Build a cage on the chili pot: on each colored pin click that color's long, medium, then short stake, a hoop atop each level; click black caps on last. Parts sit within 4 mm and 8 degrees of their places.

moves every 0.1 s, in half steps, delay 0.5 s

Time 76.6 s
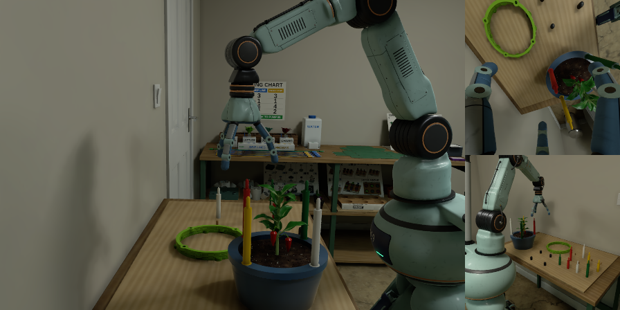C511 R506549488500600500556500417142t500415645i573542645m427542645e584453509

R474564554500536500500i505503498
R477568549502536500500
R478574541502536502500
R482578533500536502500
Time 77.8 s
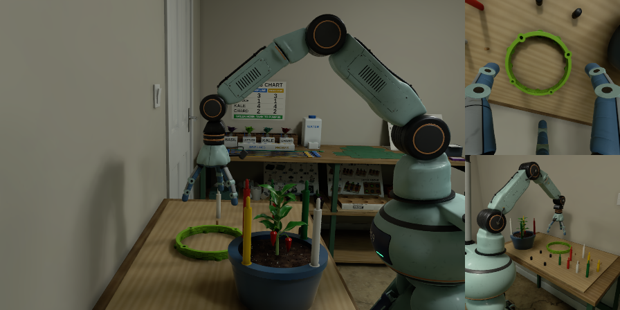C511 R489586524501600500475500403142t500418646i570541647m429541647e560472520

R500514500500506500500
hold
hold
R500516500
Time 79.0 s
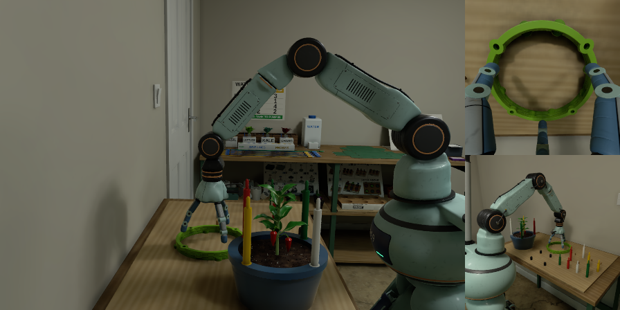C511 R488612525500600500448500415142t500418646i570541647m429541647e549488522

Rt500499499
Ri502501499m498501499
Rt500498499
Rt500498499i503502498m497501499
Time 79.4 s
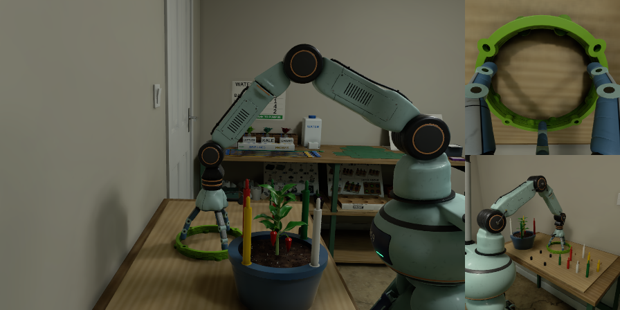C511 R488616525500600500449500414142t500413644i574543644m425543644e547490522

hold
Ri504502497m497502498
Rt500497499i504502498
R500502500i505502498m497502498
Rt500497498m496502498
hold
Ri505503497m495502497
R500502500t500496498
Ri506503496m495503497
R500492500
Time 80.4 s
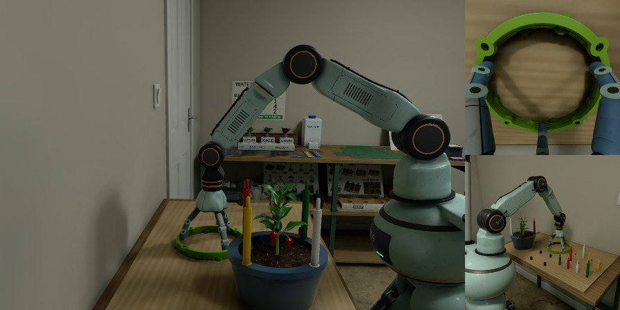C511 R488617525500600500449500414142t500413643i575543644m425543644e547490522

R500476500
R500448500t500495498i507504496m494503497
R502420498
R505400495t500496498
R505394493m493504496
R506392489t500497499i508504496
R509396483i508504496
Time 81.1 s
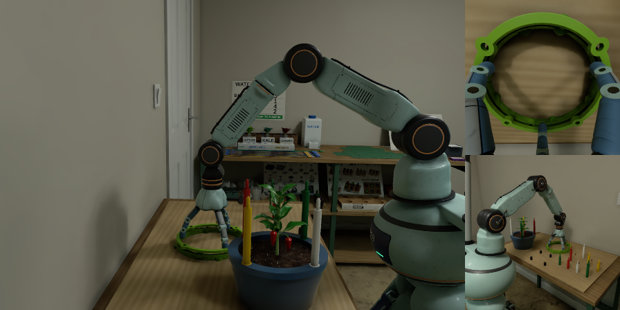C511 R488614525500600500449500414142t500413643i575543643m425543644e548489522

R514396478t500497499
R517398473t500497499m492504496
R522402465
R526406456i508504495m491503495
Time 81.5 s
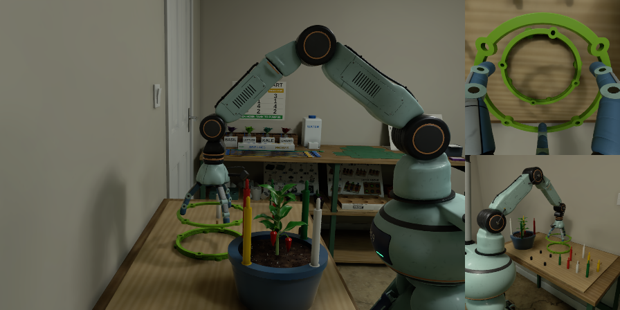C511 R489591524500600500448500414142t500413643i575543643m425543644e559473520

R532412449
R538418438t500497498
R543432431i509503495
R546446423
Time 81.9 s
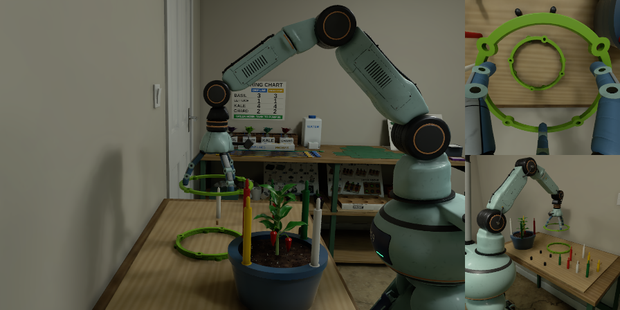C511 R492568519500600500449500414142t500414644i575544644m425544644e570462518

R550462415t500497499m491503495
R555476410i510503495
R555490408t500498499m490503494
R553504408t500498499
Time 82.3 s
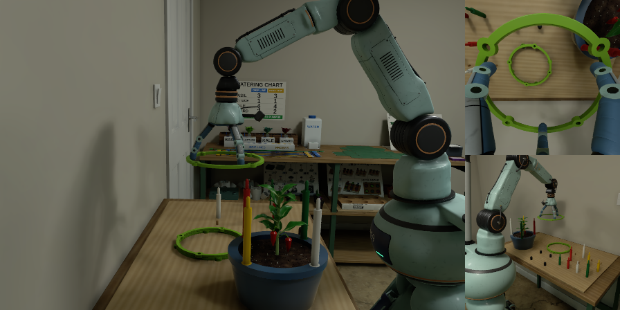C511 R499551509500600500448500414142t500414644i575544643m425544644e579456515

R555516408
R554528412t500498499i510503494
R547536419
R538540434m490503494
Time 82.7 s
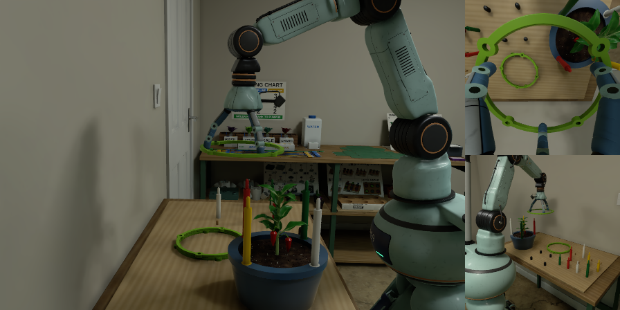C511 R510542490500600501448500414142t500414644i575544643m425544644e590451511

R529538452i510503494
R517530473m490503495
R508520487i511503494
R503508496t500498500
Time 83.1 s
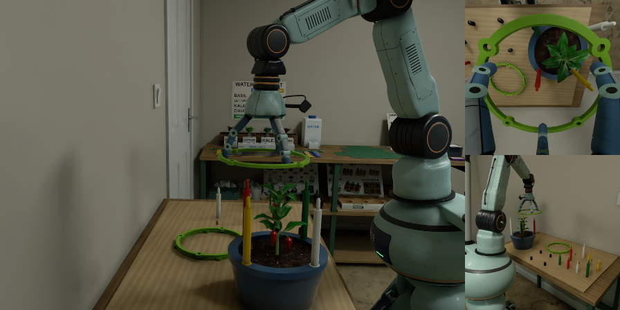C511 R523546468500600501448501414142t500415644i576544644m424544643e594449505

Rm490502495
Ri511504495
R500500500
hold
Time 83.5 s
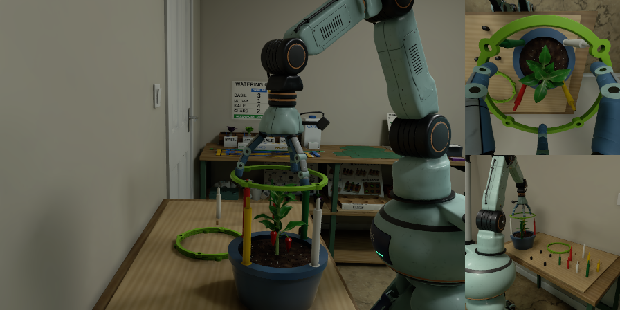C511 R529553459500600500449500414142t500416644i576544643m424544643e593450502

R500504500t500496498
R502508502502498500500i510504493
R502510502i510505493
R502510500502498498500
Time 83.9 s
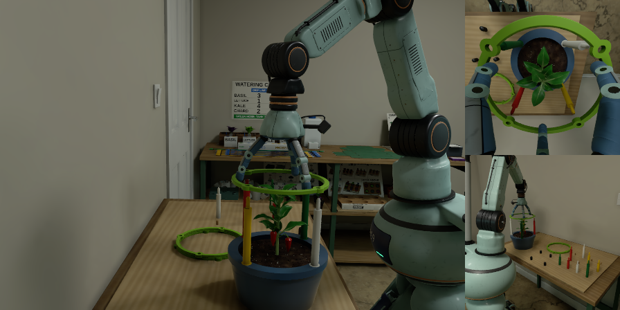C511 R529554459500600500449500414142t500417645i577544644m424544643e592450502

R500512500t500496498i510505493
R500514500
R500516502
R500516500t500495497
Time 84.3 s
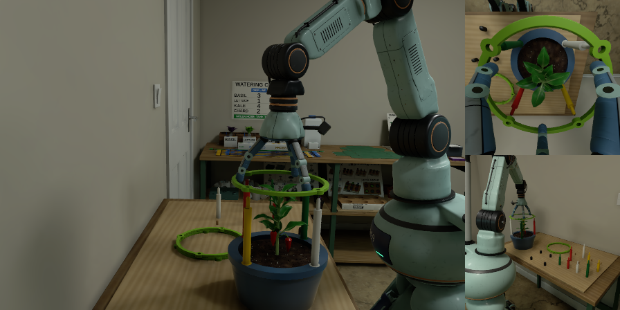C511 R529555459500600501449501414142t500416645i576543644m423544643e592451502

R500518500
R500518500m492503496
R500516500t500495498i511506493
R500512500
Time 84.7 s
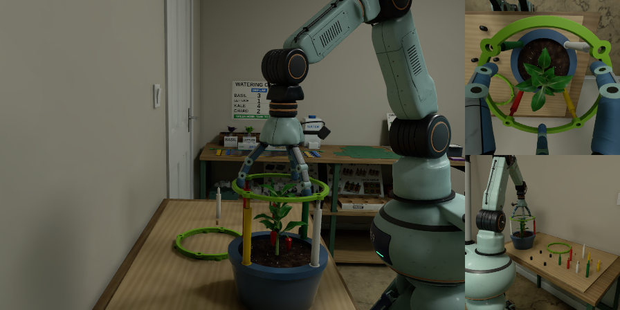C511 R529558459501600502450502413142t500416645i576544643m423544643e591452501

R500506500
Rt500496499
hold
hold
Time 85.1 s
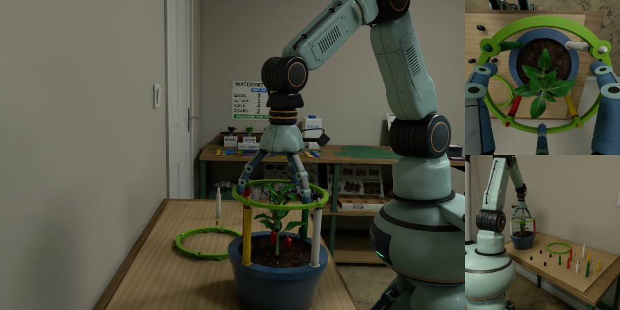C511 R529562459501600502450502413142t500416644i576543643m423544643e589453500

Ri500500501m501500500
Rt500497499i499500501m502499500
Rt500499501i497499502m503498502
Rt500502502i496498503m504498503
Rt500503502i496498503m504498503
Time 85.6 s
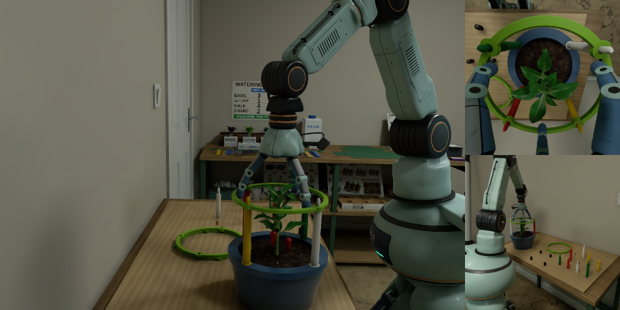C511 R529563459501600502450502413142t500417645i576544643m423544643e589453500

hold
Ri498499501
hold
hold
R500482500
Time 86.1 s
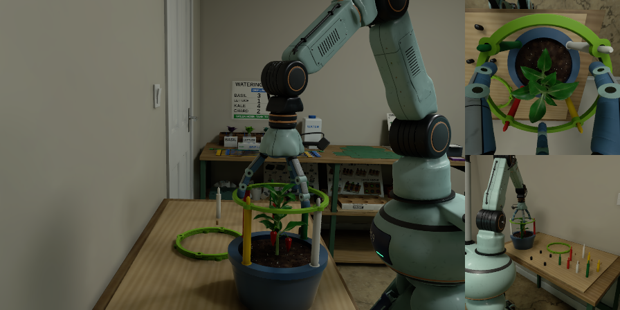C511 R529563459501600502450502413142t500415645i574543645m426543645e589453500

R499460504
R495438517
R490426535t500506500i495497500m505497500
R480440564t500512500i490494500m511494500
R473464591500498500500t500512500
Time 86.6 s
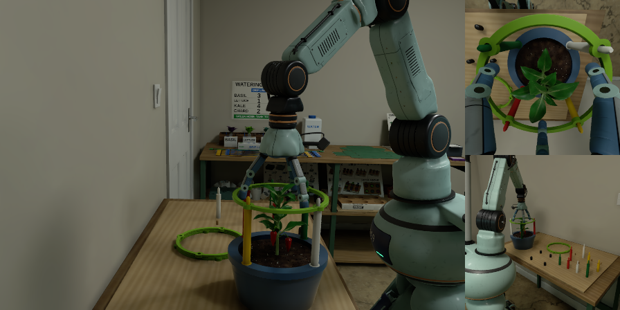C511 R529563459501600502450502413142t500418647i571541647m429541647e589453500

R467482602t500509500i491495499m509495499
R467494604502496500500t500506500i491495500m509495500
R467504606502496500500t500505500i491495500m510494500
R467508606502496500500t500505500i490494500m510494500
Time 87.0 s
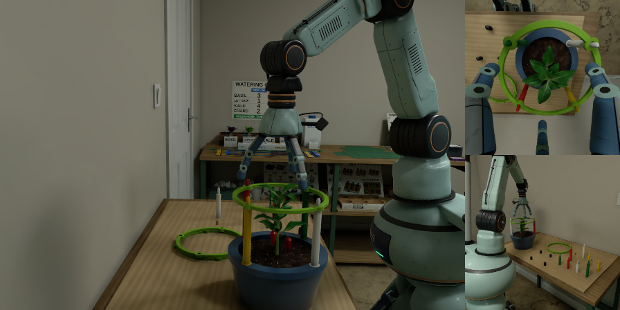C511 R528551463501600501450502414142t500419647i570540647m430540647e594450504

R466514608502496500500t500506500i491495500m510494500
R467518606500496500500t500507500i490495500m510494500
R467522602500496500500t500508500i490494500m510494500
R467524604502494502500t500509500i490494500m510494500
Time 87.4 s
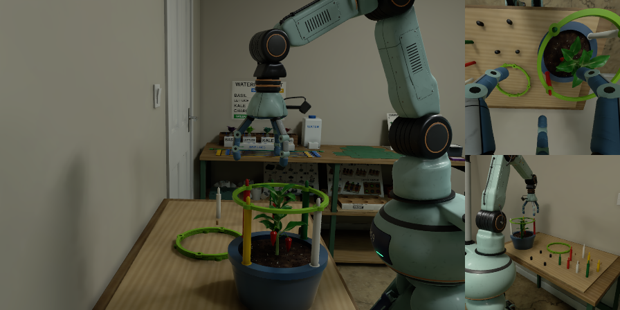C511 R521545487501600501452501412114t500434647i556532647m445532647e596448512

R467528604502494502500t500509500i490494500m510494500
R467530602502496500500t500509500i490494500m511494500
R467534602502496500500t500510500i489494500m511494500
R469536602502496500500t500512500i489494500m511494500
